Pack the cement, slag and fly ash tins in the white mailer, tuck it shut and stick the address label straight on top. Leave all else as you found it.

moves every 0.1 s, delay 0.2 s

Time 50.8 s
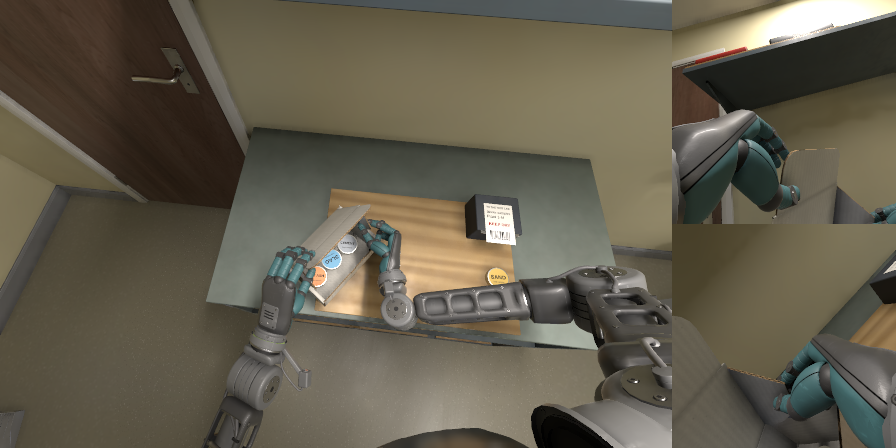C568 R524670316429519568570500572000t515540624i523552626m506552625r490543556e619625266 L494639284543540581506588453033t515477624i521429626m504429625r487429622e439639152

L501502499511509520500
L504503498510507518500
L504504497509506517500
L504505496510505516500i500501500
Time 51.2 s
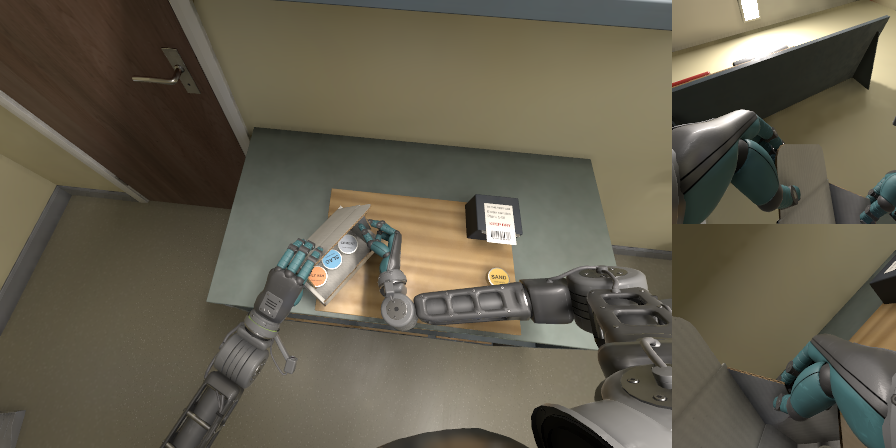C568 R524670316429519568570500572000t515540624i523552626m506552625r490543556e619625266 L495640286543541580474591468033t516477624i521429626m504429625r487429622e420636164

L504505496510504516500
L504506497510503516500t497500500
L504507497510503516500
L503507498510503517500t495500500i500503499
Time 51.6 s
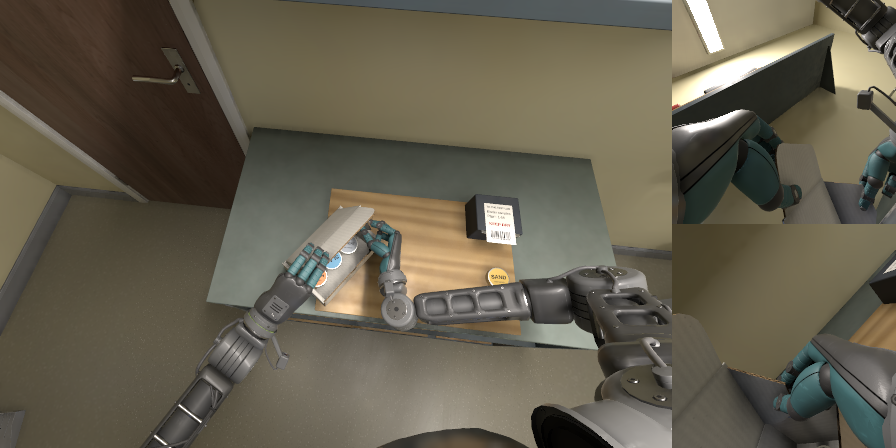C568 R524671316429519568570500572000t515540624i523552626m506552625r490543556e619625266 L497642285539539583450585484034t517477624i521427626m504429625r487429622e413633169

L503508498510502517500i501504499
L503508499511502517500t494501500i501505499
L502508499511501515500
L500505500507499509500t494500500i501505500
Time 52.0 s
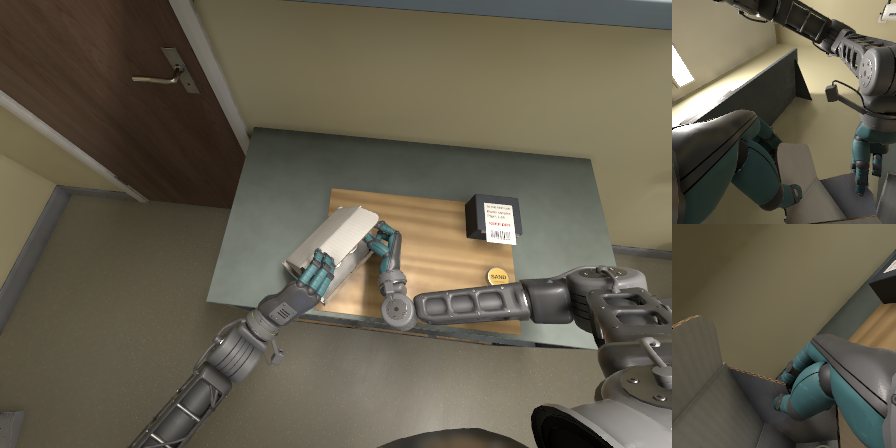C568 R524671316429519568570500572000t515540624i523552626m506552625r490543556e619625266 L498644284534534588431572498034t517477624i520427625m504429625r487429622e410631171

L501503500502498500500i501505500
L499498501496496489500i501505500
L497495501491494480500t495499500
L497494500490493476500
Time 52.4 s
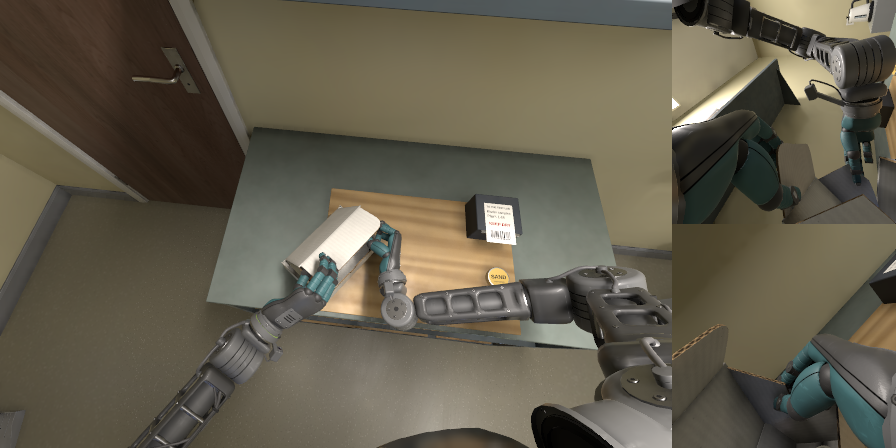C568 R524671316429519568570500572000t515540624i523552626m506552625r490543556e619625266 L499645283529528591423563505034t515478625i521428625m504429625r487429622e411631171

Rt505533483m499484491 L496494498490493475500t497498499
L494492492491494477500
L492491487492495481500t500498499
L490491482493496487500t501499500
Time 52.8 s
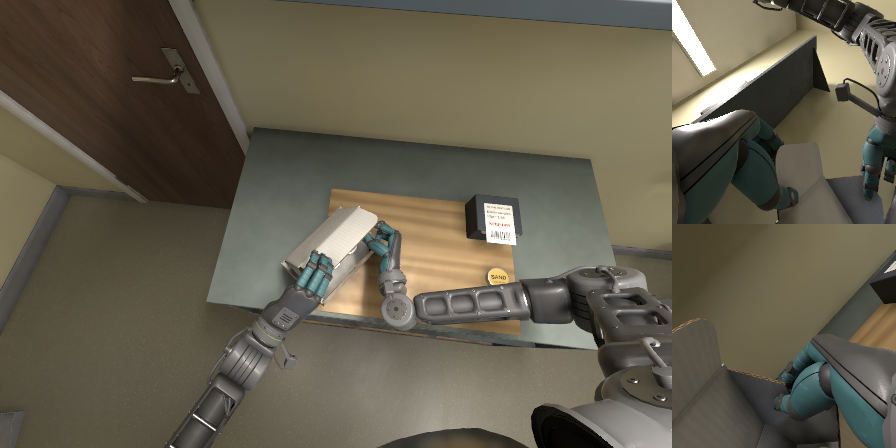C568 R524671316429519568570500572000t515540624i523551626m506552625r490543556e619625266 L498643283531531590448585489033t512478625i521430626m504429625r487429622e421636163

L491490480494498491500t503500500
L495494487t503501500i500498500
L498498496i500497500
hold
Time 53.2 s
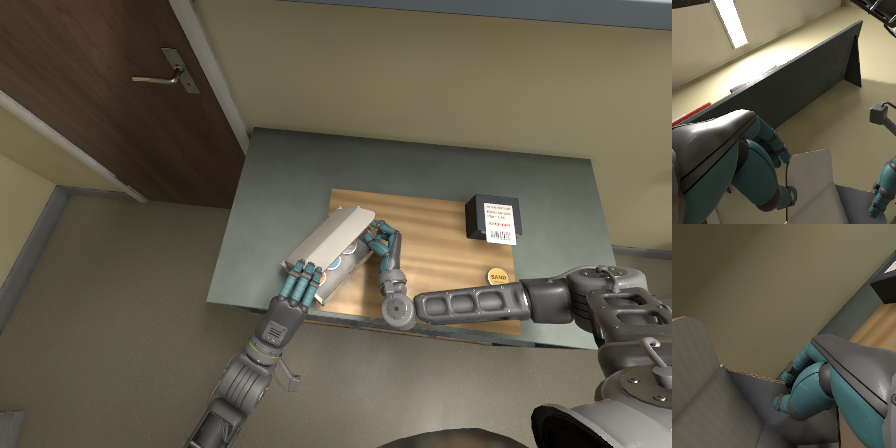C568 R524671316429519568569500572000t515540624i523552626m507552625r490543556e619625266 L494639276533533588468592477030t512476624i521432625m504429625r487429622e425633151

hold
L500500499
L498496502499500500500t501506500i500494500m500494500r500495500
L494489506497502502500
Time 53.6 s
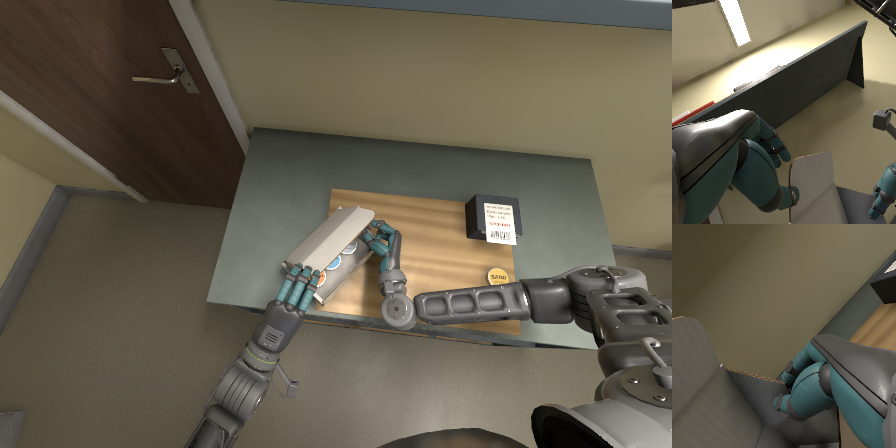C568 R524671316429519568570500572000t515540624i523552626m507552625r490543556e619625266 L493639275534534588469592477033t514477624i521430625m504429625r487429622e425633150

L491483512495504503500
L491480516495505503500
L496480519495505503500
L503482521495505502500
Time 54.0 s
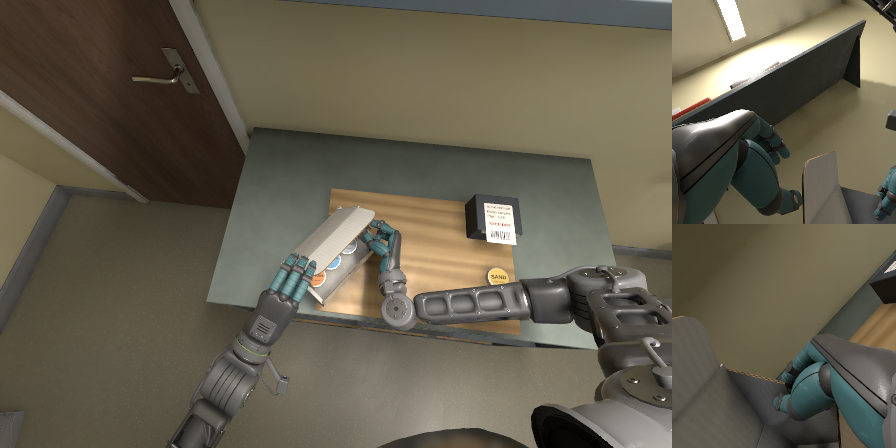C568 R524671316429519568570500572000t515540624i523552626m507552625r490543556e619625266 L491634279536539585466590473044t515483624i521424625m504424625r487424622e421632153

L514485527495505500500
L528487535494507498500
L535493534494508498500
L534501524494507498500
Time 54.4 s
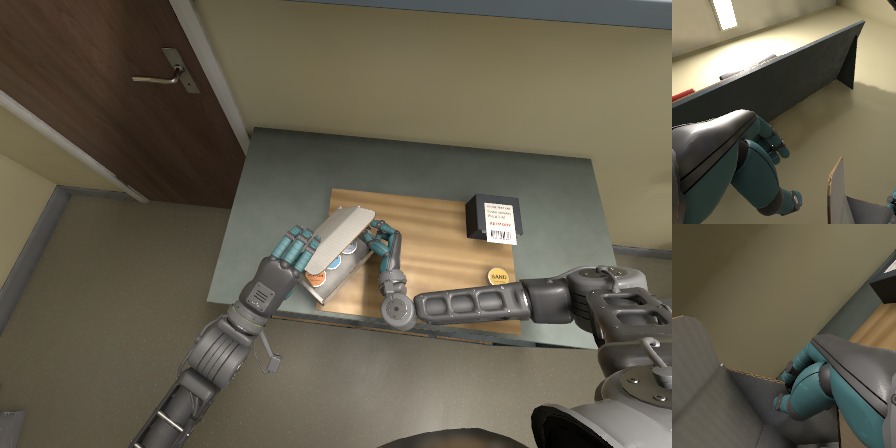C568 R524671316429519568570501572000t515540624i523552626m507552625r490543556e619625266 L495627289542546578462587469044t515483624i521424625m504423625r487424622e414633168

L526509509494506498500
L517513497495505498500
L509517491496505498500
L507522489496505498500
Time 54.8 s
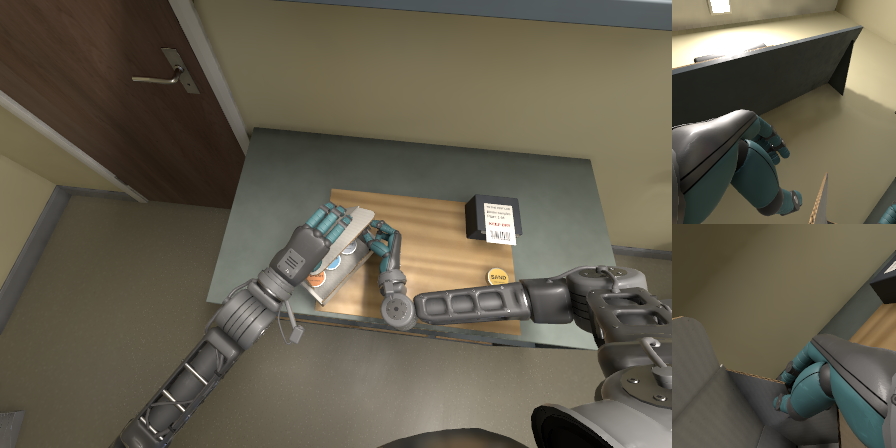C568 R524671316429519568570500572000t515540624i523551626m507552625r490543556e619625266 L508628297551551569461585466044t515483624i521424625m504423625r487424622e416636187

L504524492497504498500
L502526496498504498500t500502501
Rm498483490 L499525499499503499500
L497522502499503500500t500507501
